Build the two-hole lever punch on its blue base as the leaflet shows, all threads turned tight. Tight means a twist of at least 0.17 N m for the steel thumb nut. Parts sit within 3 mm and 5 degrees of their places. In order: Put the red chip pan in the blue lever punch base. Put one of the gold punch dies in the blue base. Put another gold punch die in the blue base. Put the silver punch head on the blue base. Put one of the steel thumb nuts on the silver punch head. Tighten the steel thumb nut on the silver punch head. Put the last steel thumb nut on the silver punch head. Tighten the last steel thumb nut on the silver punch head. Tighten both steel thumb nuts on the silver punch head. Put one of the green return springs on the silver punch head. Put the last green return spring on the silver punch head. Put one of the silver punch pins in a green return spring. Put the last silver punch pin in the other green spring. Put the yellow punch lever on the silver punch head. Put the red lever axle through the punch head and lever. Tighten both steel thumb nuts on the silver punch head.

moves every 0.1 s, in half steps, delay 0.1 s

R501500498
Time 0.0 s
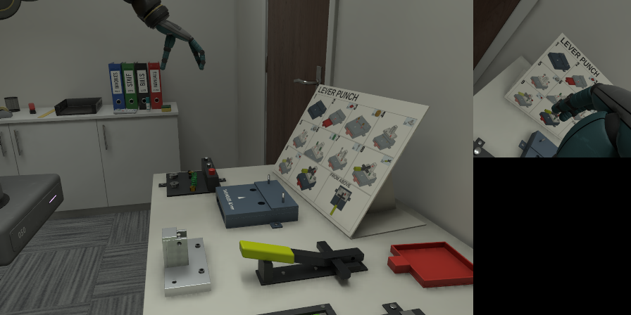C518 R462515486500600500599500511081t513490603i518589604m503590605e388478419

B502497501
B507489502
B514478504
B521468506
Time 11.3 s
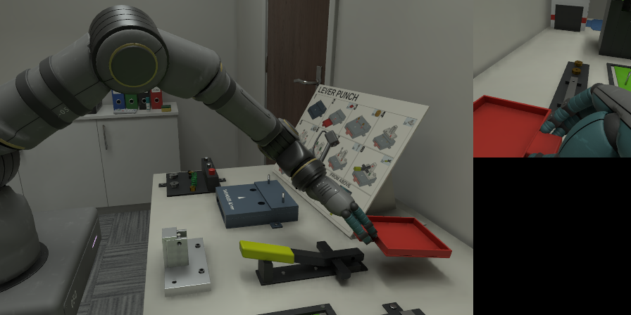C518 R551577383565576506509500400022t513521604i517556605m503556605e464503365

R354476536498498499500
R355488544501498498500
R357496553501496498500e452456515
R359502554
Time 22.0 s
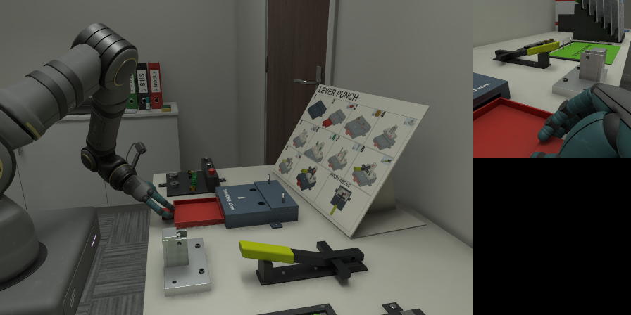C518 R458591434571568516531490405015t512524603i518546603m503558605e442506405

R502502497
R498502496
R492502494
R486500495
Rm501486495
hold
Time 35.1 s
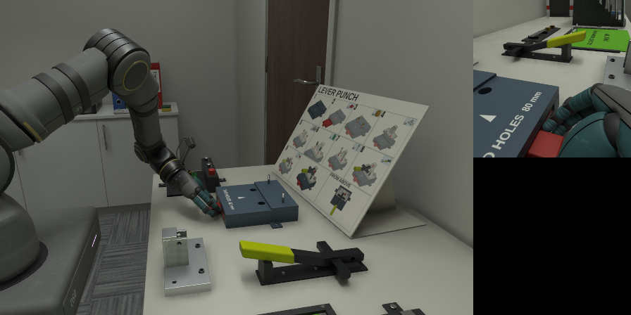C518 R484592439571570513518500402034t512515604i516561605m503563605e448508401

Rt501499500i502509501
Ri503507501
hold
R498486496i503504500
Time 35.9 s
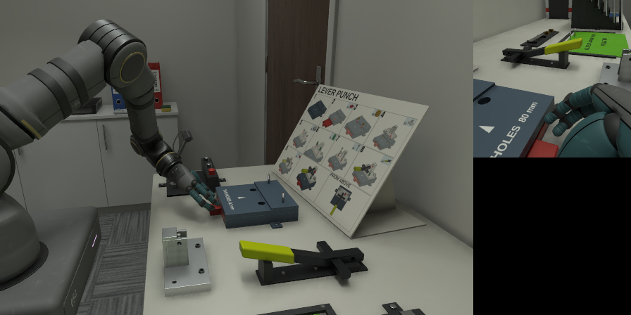C518 R482586439571569513518500402042t513513604i519569605m503566605e447505400

R485464494i499497500
hold
hold
R500498500i500499500
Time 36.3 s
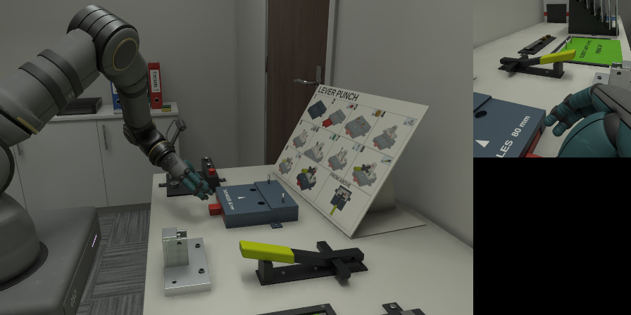C518 R479581438571570513518500402041t513513604i518567605m503566605e445500398

hold
hold
R501500498t500497501i499503501m500496498
Rt500490501i498511501m501483490
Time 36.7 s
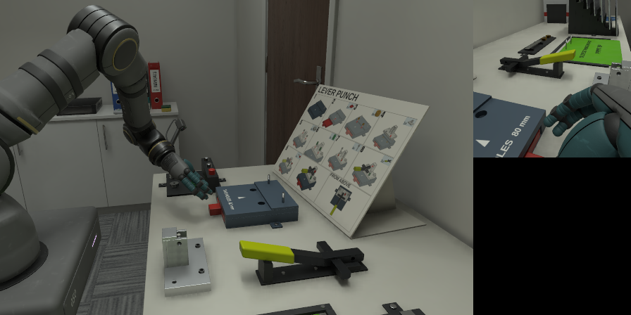C518 R479581438571570513518500402040t513513604i518566605m503566605e445500398

Rt500482500i496518500m501472473
Rt500480498i496519497m502476465
Rm501486471
Rt500491498m501497482
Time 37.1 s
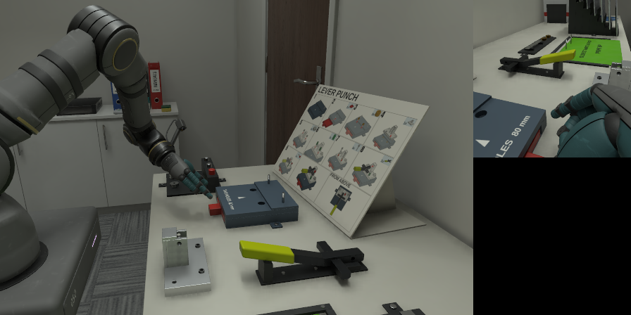C518 R479581438571570513518500402054t512495605i514585605m504538576e445500398

hold
Rm500500496
Rm500500498
B500501500
B498508500
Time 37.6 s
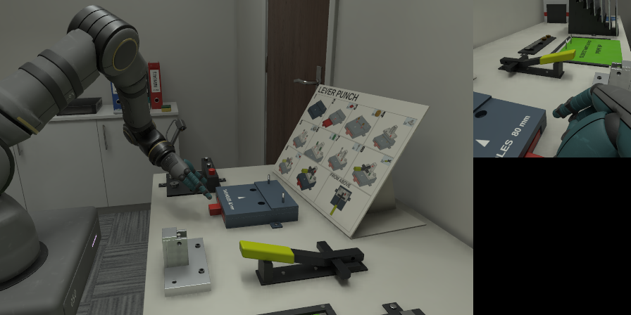C518 R479581438571570513518500402059t512489603i513585605m505537563e445500398

B496520500
B492536501
B489549501
B487558501
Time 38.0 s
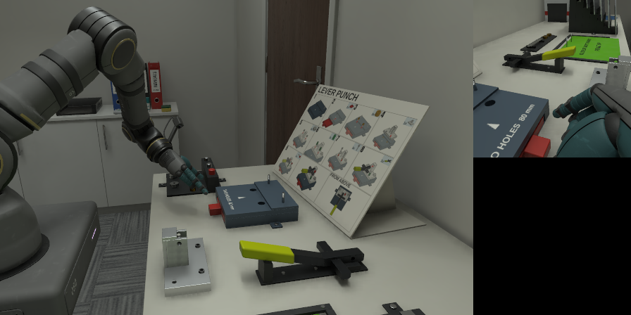C518 R475581447570570513518500402059t512489603i513585605m505537563e442500405

B487561501
B487560502
B488555501
B490546501
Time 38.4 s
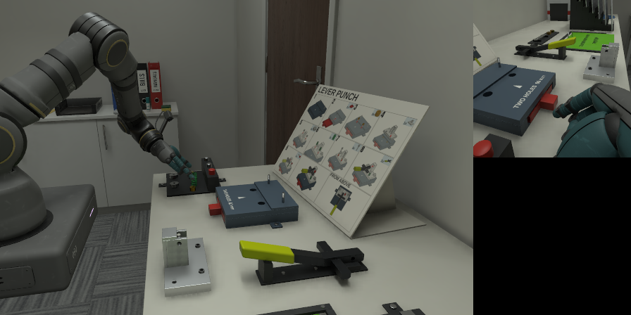C518 R465581470571570513518500402059t512489603i513585605m505537563e432500427

B493534501
B496519501
hold
hold
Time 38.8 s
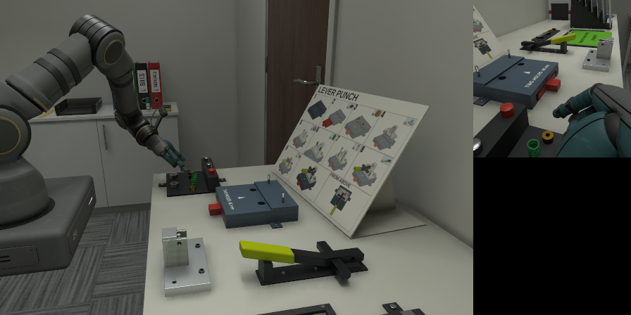C518 R460581482571570513519500402059t512489603i513585605m505537563e426500441

hold
hold
hold
hold
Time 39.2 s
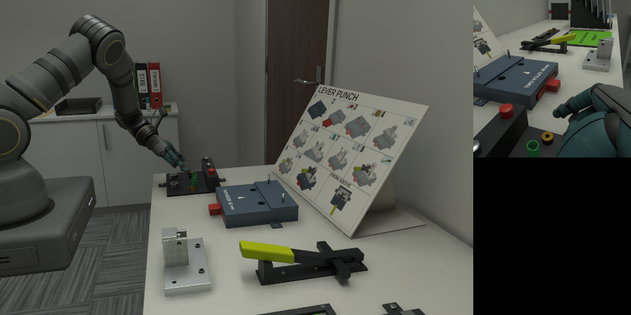C518 R460581482571570513519500402059t512489603i513585605m505537563e426500441

R502500497499498502500t500501500i499500500
R506502492494492513500t500506502i499495499
R510504485488484524500t500510500i499489491
R515504479481478533500t500513495i500489489
R517506476478474538500t500513490i500490487
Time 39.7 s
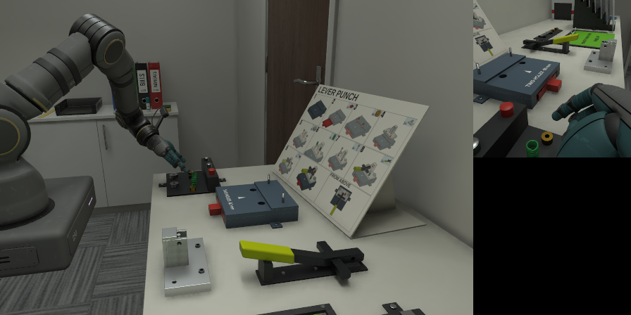C518 R460581481567573514522499402052t512494604i512579604m505537563e427499440

R519506477477474540500t500511487i501491492
R517508476478474541500t500509490i501489496
R519506477479474539500t501511494i501490499
R519508477479472539500t501510498i500495500
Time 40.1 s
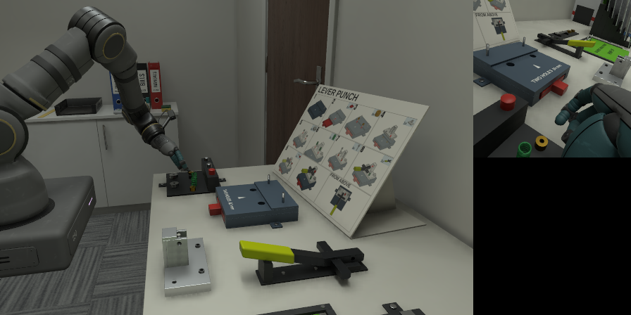C518 R462583477548587512536493407030t513509593i513565592m505537563e429496434

R518508478479472539500t500503499i500499500
R518510478478472541500t500504499i500496499m500500498
R518508478478474541500t500501500i500498500m500500499
R518512478478474538500t501502500
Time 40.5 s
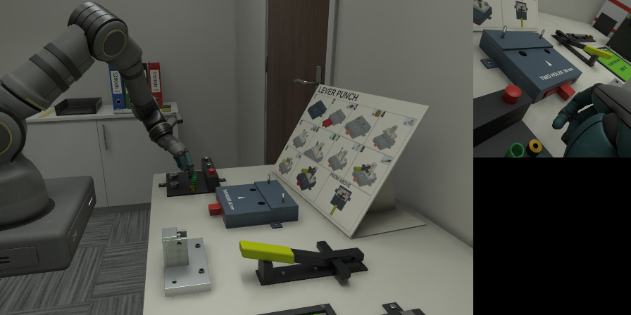C518 R464584474530595508549492413019t513517591i514561592m505537563e432495429

R517520480481476533500i500499500m500500501
R514528483485480528500t501505499i501494498m500500499
R508524489t500501500i500499500m500500501
R506514492495494511500t500501500i500502500
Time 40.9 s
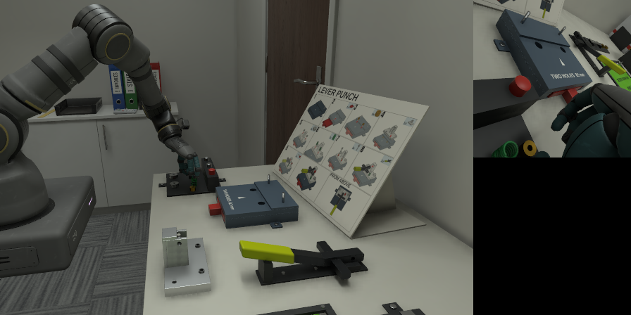C518 R466588471508600499563494423015t514519590i514557591m505537562e435497427

R502506497498498503500m500500501
hold
R501500498
hold
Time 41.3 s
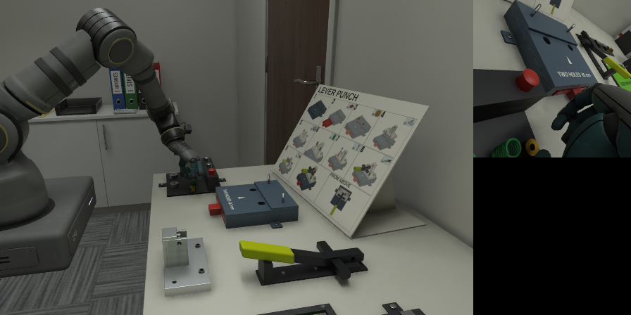C518 R467590470503600496566495425015t514520590i514559591m505537562e436498427

R501508498
R502522501
R502536501
R502542501
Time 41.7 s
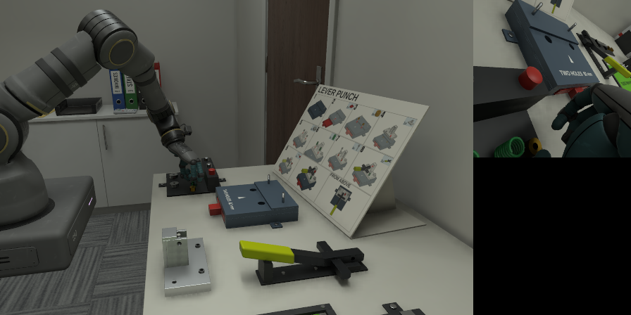C518 R467591470503600496565495425015t514520590i514559591m505537562e437499427

R501534498
hold
hold
hold
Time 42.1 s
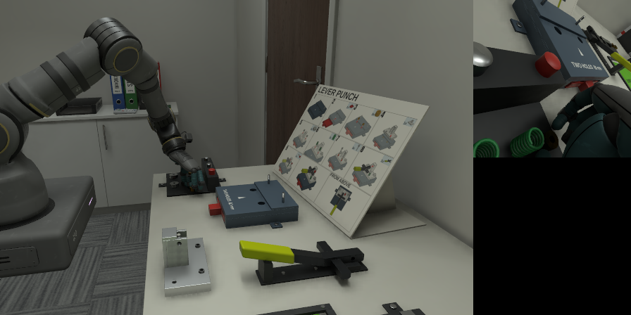C518 R467596470503600496565495424015t514520590i514559591m505537562e438502429

R500500500
hold
hold
R501502498
hold
Rt500499501
R501502498
hold
Rt500499501
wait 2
R501498498t500500501
R500492500t500504499i500497499m500500499
Rt501508498i501493498m500500497
Rt501512496i502489496
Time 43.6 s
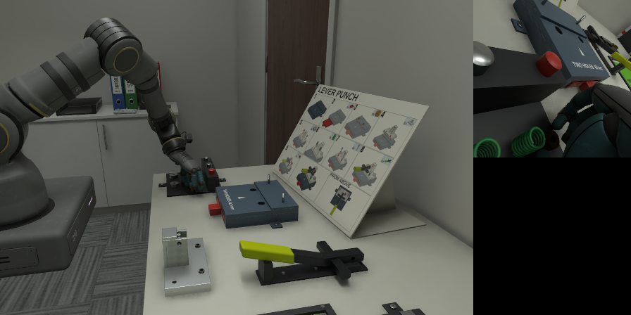C518 R467596470503600496565495425014t514521590i514559591m505537562e438502429

Rt501511496i502490496m500500497
Rt500496501i499503502m500500502
Rt500494502i499505503m500500503
Rt500492502
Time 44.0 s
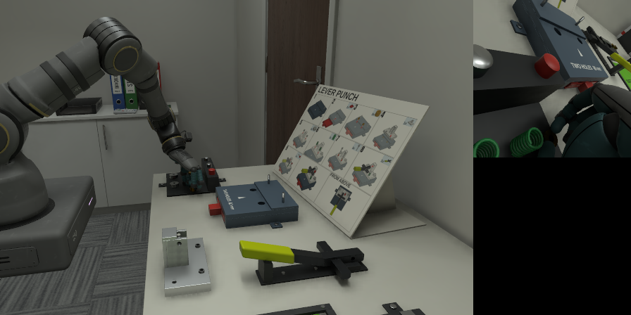C518 R467596470503600496565495425004t515528589i515553589m505537559e438502429

Rt500498501i500499501m500500501
Rt500502500i500496499m500500498
Rt500504500i500495500m500500501
Rt500504500i500495500m500500501
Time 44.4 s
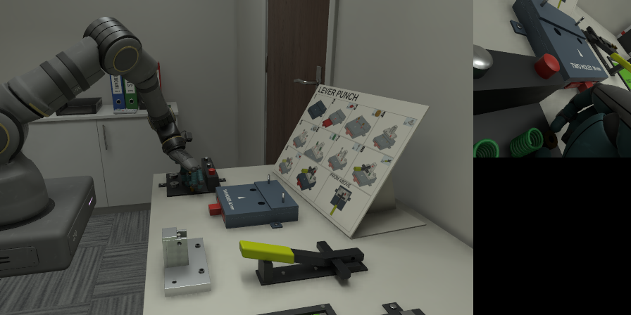C518 R467596470503600496565495425010t514523590i515555592m505537562e438502429

Rt500504500i500495500
Ri501495500
Rt500498499i500499499
Rt500499499i500498498m500500498
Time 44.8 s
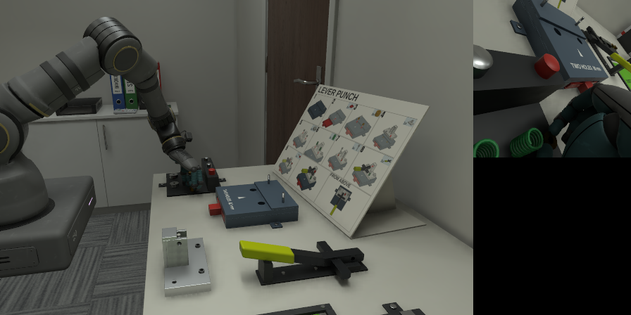C518 R467596470503600496565495425005t515526591i515551592m505536562e438502429

R498484496t500500499m500500497
R496454492t500503499i500497499
R486428475m500500497
R474418450500502500500
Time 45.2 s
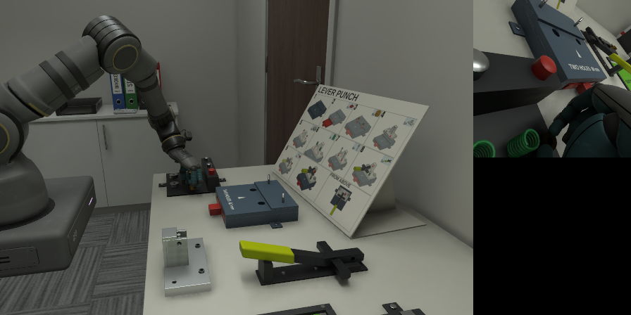C518 R467594470503600496566495425005t514525590i515550591m505537560e437501428

R486428424500506500500m500500498
R522452407500510500500
R562474402500516500500
R590492404500518500500
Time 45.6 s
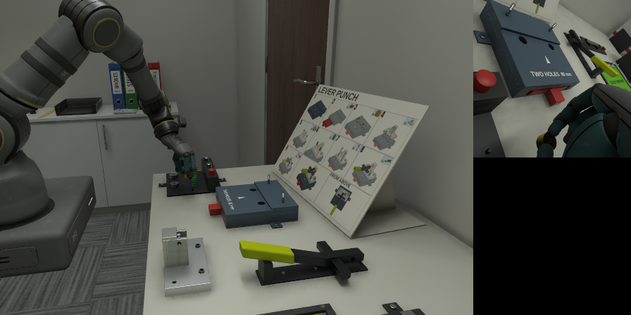C518 R465582461504600496564495423005t514526590i515550592m505537558e432490419

R605498410500520500500
R612502418498520499500
R618506424498518499500e539530469
R624508433500518500500
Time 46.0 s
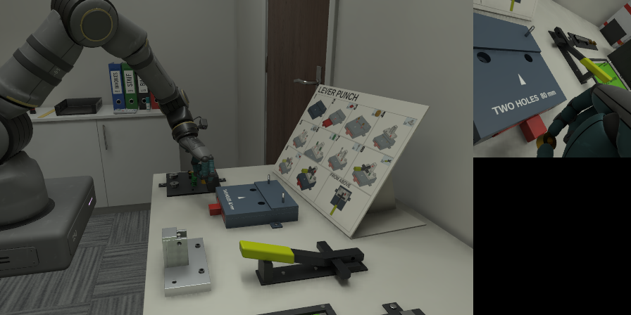C518 R477581448503600496557495418005t514526590i515550592m505537558e433489412

R623510438500518500500
R620510445500516500500
R598518455498514499500
R572530468
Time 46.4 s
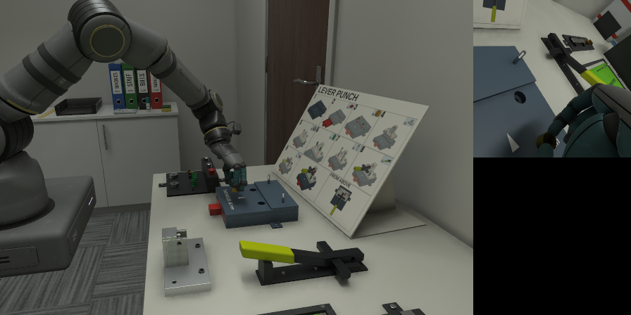C518 R496583438502600496548495413005t514526590i515550592m505537558e441496409

R543532481
R521524491501502498500
hold
R501502498
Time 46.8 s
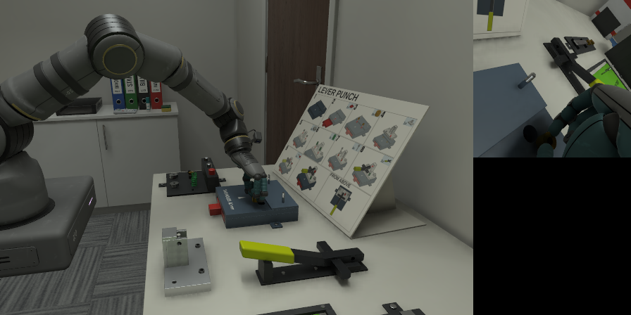C518 R508587433502600495544494410005t514526590i515550592m505537558e445503409

hold
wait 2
R500502497
R502506494
R502508494
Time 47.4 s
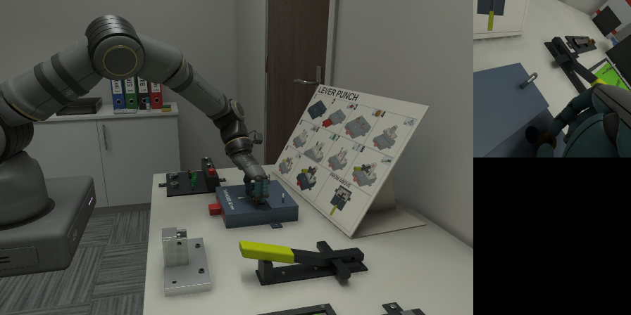C518 R508588433503600496543495410005t514526590i515550592m505537558e445503409

R502508494
hold
hold
Rt501501500
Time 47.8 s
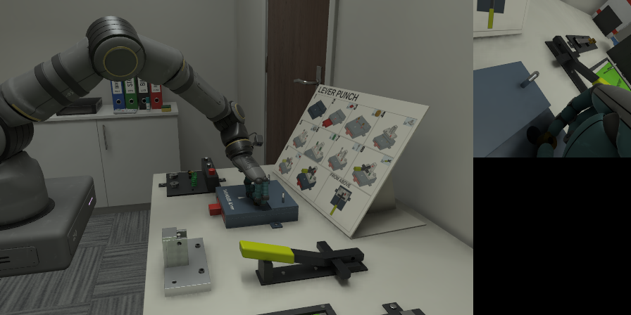C518 R508589432503600496544495410005t514526590i515550592m505537558e445503409

hold
hold
R503498502496500509500
R507496505492500519500
R511496508487500525500
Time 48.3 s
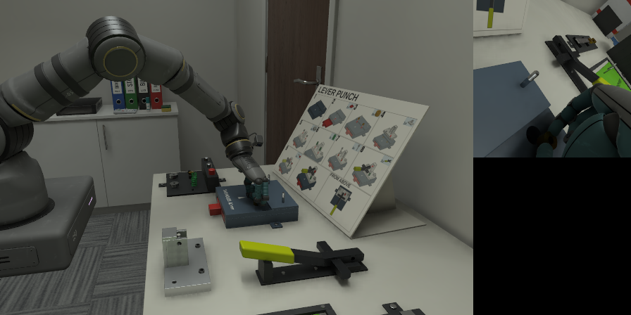C518 R508589432503600496543495410005t515526590i515550592m505537558e446503409

R516496509486500530500
R515500506488500524500
R511502505493500517500
R508504503
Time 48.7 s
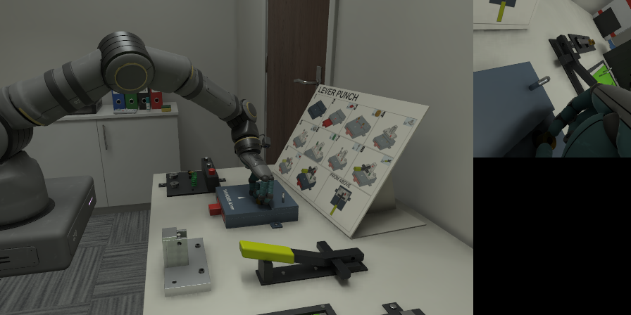C518 R510588433488599488544495410005t515526590i515550592m505537558e448510413

R506502502
R504502501
hold
R501502498504500491500
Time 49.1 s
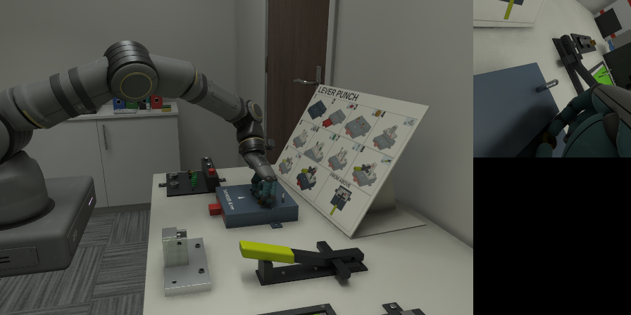C518 R511589434484598487544495411005t515526590i515550592m505537558e449513415

R498502499509500480500
R497502498514500470500
R495502497516500467500
R497502498512500476500
